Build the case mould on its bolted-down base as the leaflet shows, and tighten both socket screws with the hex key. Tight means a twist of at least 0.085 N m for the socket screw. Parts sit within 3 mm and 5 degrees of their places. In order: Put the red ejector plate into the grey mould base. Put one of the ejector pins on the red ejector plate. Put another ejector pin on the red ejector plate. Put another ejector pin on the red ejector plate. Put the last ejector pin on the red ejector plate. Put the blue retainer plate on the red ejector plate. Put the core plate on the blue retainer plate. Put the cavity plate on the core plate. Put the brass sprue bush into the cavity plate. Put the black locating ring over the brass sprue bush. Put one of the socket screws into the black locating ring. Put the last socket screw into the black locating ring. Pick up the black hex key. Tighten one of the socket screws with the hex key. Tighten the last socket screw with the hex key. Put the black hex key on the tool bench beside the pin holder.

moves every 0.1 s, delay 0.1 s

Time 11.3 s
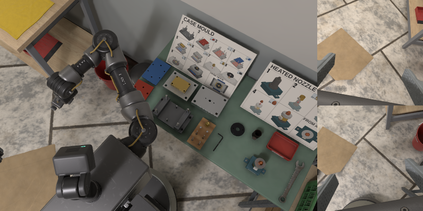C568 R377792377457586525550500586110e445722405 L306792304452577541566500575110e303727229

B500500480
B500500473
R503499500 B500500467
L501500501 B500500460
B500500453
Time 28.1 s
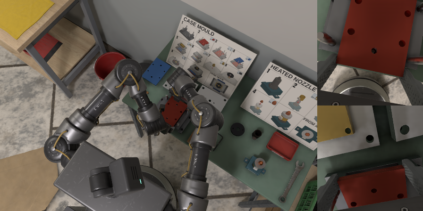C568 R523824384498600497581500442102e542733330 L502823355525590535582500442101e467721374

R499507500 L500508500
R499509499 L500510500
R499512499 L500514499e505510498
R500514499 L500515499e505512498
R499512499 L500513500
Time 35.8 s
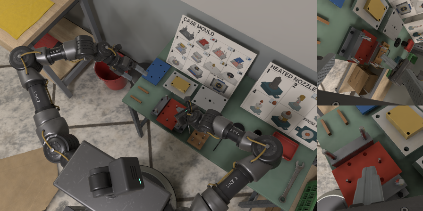C568 R520809367466577554584500554004e592731296 L472778398568571481568429481110e365726389

R532505468
R537506464e527505453
R538507463e526506448
R538507462e524507444
R537507463e519508445
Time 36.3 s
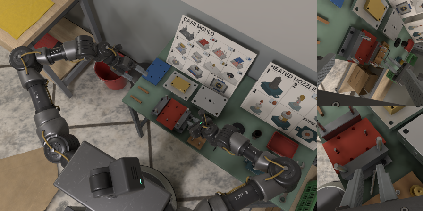C568 R537811351466577554584500553022e604734275 L472778398568571481568429481110e365726389

R536508465e515507446
R525514477
R512521491
R502521500
R499515503500500500500
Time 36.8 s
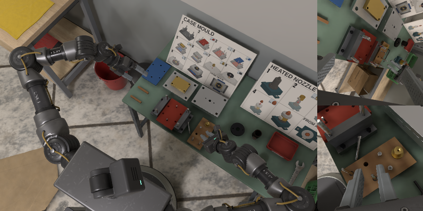C568 R551818337466576554584500554022e611739255 L473778398568571481568429481110e365726389

R499508502
R499503501
hold
R500500500
hold
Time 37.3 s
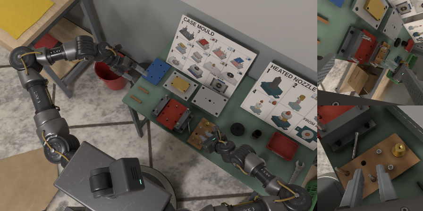C568 R551822338465576554584500554022e611742256 L472778398568571481568429481110e365726389

hold
hold
R500500500500500500478
hold
hold
hold
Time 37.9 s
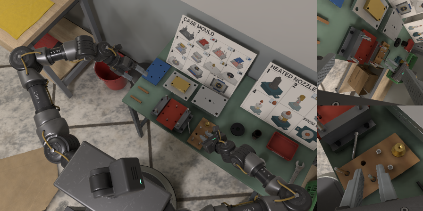C568 R551822338466577554584500554015e611743256 L472778398568571481568429481110e365726389

hold
hold
R500497500
R500492500
R499488500
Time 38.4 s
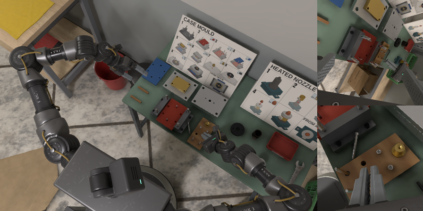C568 R551822338465577554584500554004e611742256 L472778398568571481568429481110e365726389

R497488502
R493488506
R485486515
R477483523e490484535
R468482531e486482545
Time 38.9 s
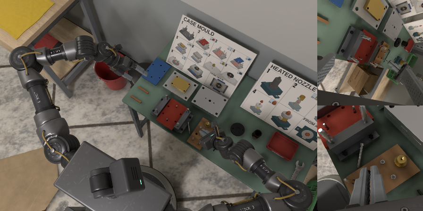C568 R547815342465576554584500554004e610738259 L473778398568571481568429481110e365726389

R462483537e480484553
R459487539e475488556
R460493539e472491553
R460497540e469496551
R459500540e466500549
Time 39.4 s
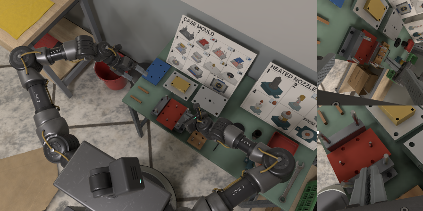C568 R527809361465577554584500554004e599731286 L472778398568571481568429481110e365725389

R459504539e464503546
R462507536
R469510529
R478511521
R490511511
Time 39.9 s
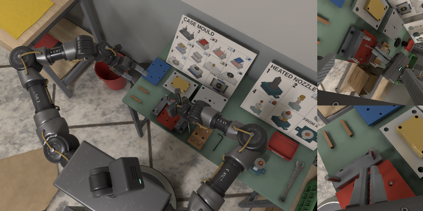C568 R508812380466577554584500554004e581733308 L472778398568571481568429481110e365726389

R497509503
R500505500
hold
hold
R500502499
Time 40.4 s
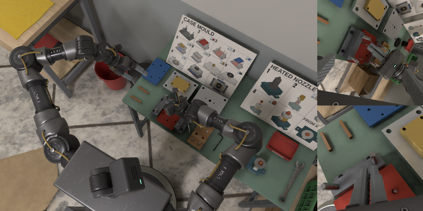C568 R506815382466577554584500554004e578737311 L472778398568571481568429481110e365726389

R501503499
R501504500
R501504500
R500504500
hold
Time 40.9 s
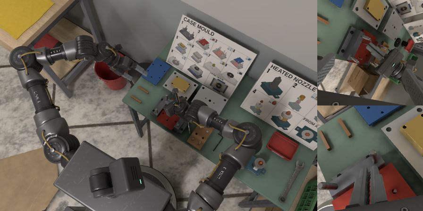C568 R507817381465577554584500554005e578738311 L472778398568571481568429481110e365726389

R500501500
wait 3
R500501499
R500503499500500500511
hold
hold
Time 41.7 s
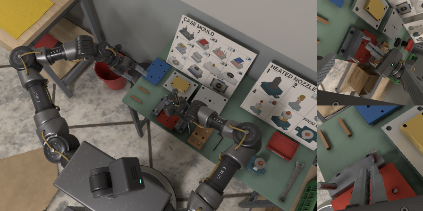C568 R507817381466577554584500554005e578739311 L472778398568571481568429481110e365726389

hold
R500499500
R501494498
R504487495500500500507
R510482485
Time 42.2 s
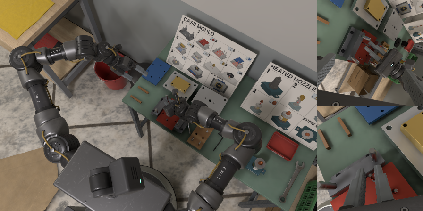C568 R507817381466577554584500554016e579739311 L472778398568571481568429481110e365726389

R517479475
R524483464e527482470
R529488456
R531494453
R532498452
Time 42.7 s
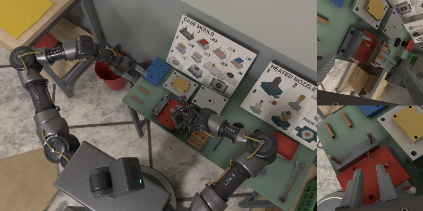C568 R516809367466576555585500553023e590731299 L472778398568571481568429481110e365726389

R532502452
R531505452e529504447
R530511454
R527517458
R518525473
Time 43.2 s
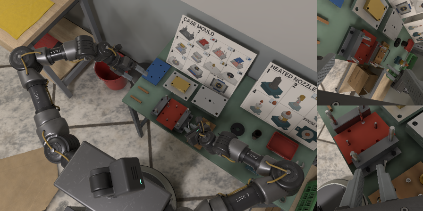C568 R532810342466576555584500554023e605733272 L472778398568571481568429481110e365726389

R508528489
R501524499
R498515502
R498507502
hold
